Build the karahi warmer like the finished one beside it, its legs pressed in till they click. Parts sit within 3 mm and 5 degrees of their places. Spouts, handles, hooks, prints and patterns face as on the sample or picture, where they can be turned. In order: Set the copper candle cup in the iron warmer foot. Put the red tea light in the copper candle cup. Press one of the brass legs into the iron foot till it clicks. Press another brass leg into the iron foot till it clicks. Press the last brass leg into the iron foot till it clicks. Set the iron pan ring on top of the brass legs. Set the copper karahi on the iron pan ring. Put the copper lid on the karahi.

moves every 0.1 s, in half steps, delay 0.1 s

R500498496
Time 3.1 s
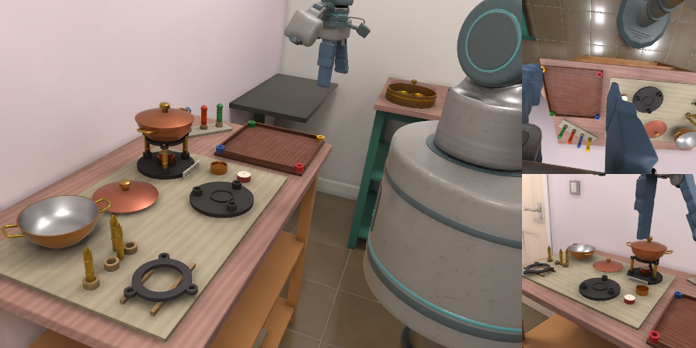C527 R546567508500600500446500416090e574430453

R500502498
R500512498e498518502
R502528498e500534500
R502542496e498544502
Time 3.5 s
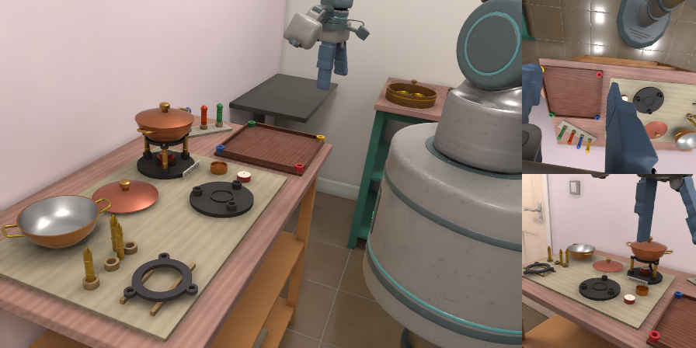C527 R546571508500600499446500416090e574434453

R500550496e496548508
R500548496e496548508
R500542496e498544502
R500538498e498542502
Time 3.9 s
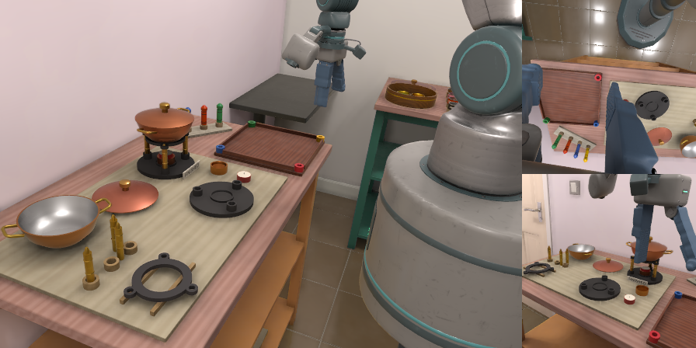C527 R546581508500600499446500416090e573444454

R500536496e498542502
R502538498e498542502
R502538498e500542502
R500538498e498542502
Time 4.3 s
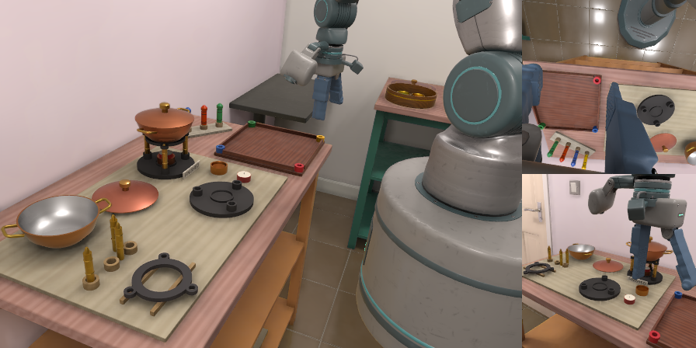C527 R546589508500600499446500416090e573450454

R500532496e500540498
R500522496e502534492
hold
hold
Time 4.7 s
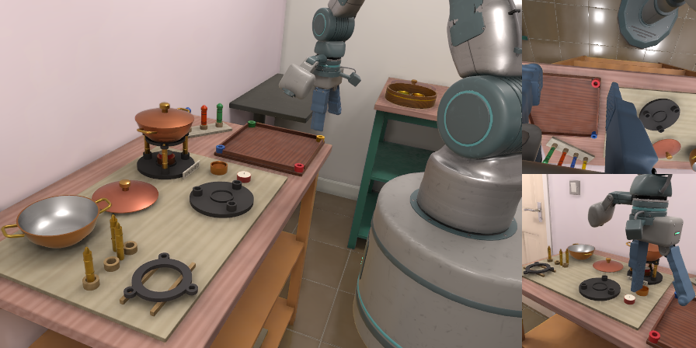C527 R546595508500600499446500416090e574459453

hold
hold
hold
R492502496500498500473
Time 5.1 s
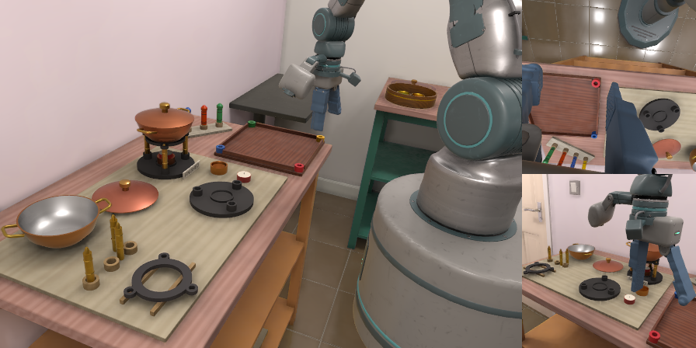C527 R546595508500600499446500416090e574459453

R480506495500494500500
R460510496500488500500
R440512495498480502500
R420514492498472502500
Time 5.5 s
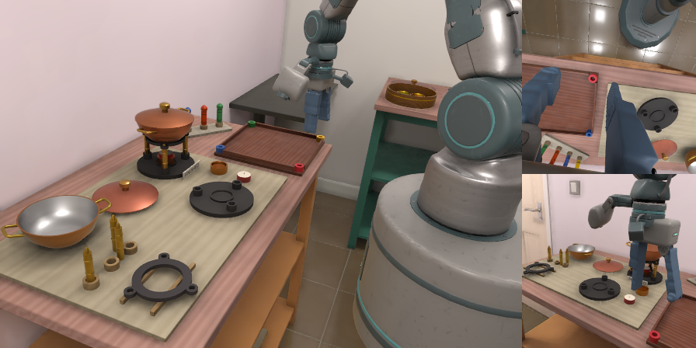C527 R538598508500600499454499411063e569461455

R410518490498468502500
R406518492498466502500
R408518492498464502500
R410520492496464502500
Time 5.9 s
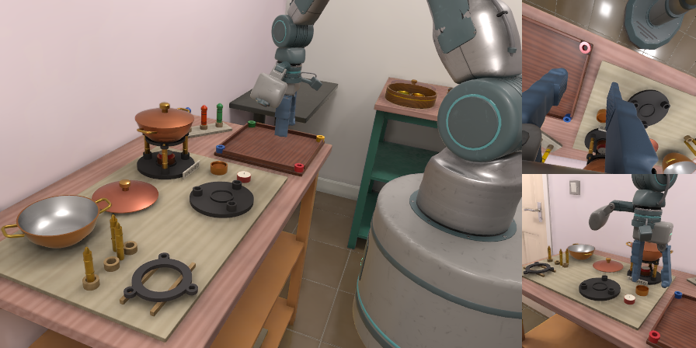C527 R521601507500600497474497403063e560466457

R410522492496464504500
R410526492496464504500
R412530492498462502500
R416540492498464500500
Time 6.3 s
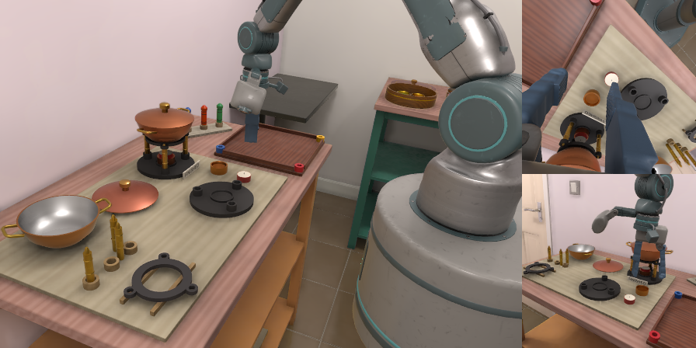C527 R499608505501600494505494400063e545477460

R422550492498466502500
R442556493498472502500
R466554496498478502500
R486540497500488502500
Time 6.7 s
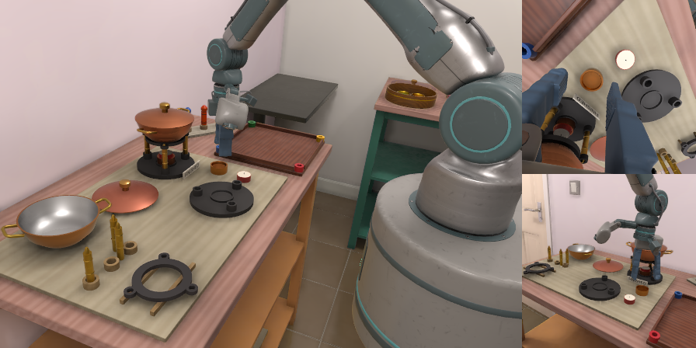C527 R486620504503600492527491404063e535489464

R498524500500496502500
R502510498
R502504498
hold
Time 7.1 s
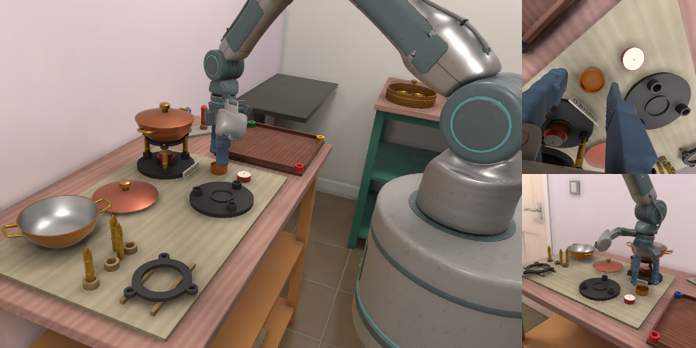C527 R485623505502600492529491405063e534492465

hold
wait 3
R502494498
R502494496
hold
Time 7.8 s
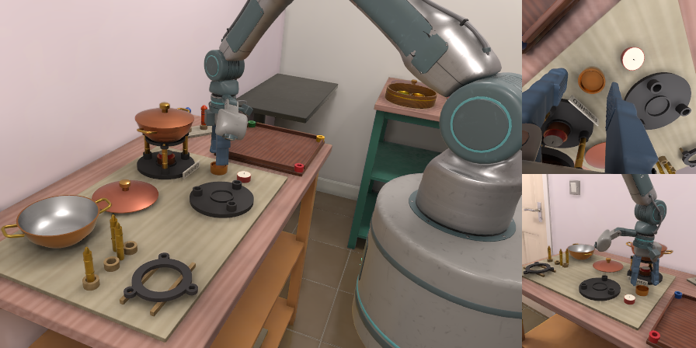C527 R485623504502600492529491405063e534492465

hold
hold
R500504500500498498500
R500512500
R500524500
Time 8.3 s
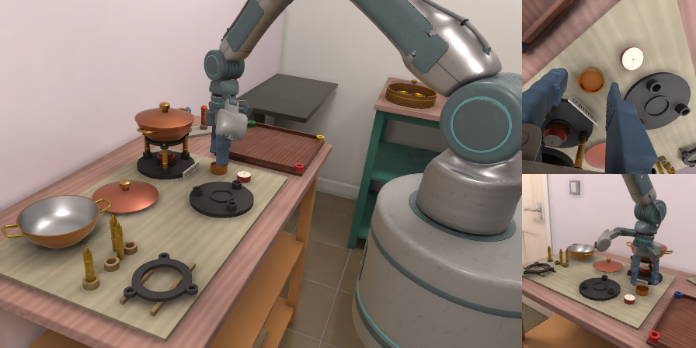C527 R485624505503600492529491405063e533493465

R500530502
R500526502
R500516500
R502508498
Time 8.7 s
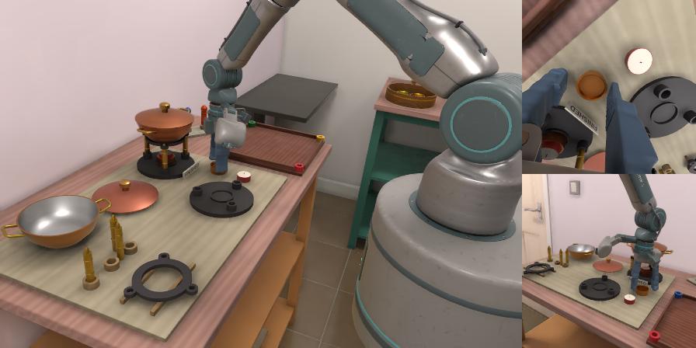C527 R485630505503600491529491405063e532496467

hold
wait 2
R500496498500500500460
R500496498500500500460
R502498498500500500460
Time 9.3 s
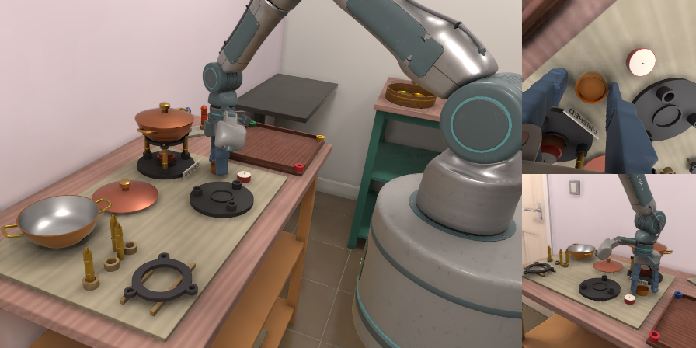C527 R485631505503600492529491405063e531497467

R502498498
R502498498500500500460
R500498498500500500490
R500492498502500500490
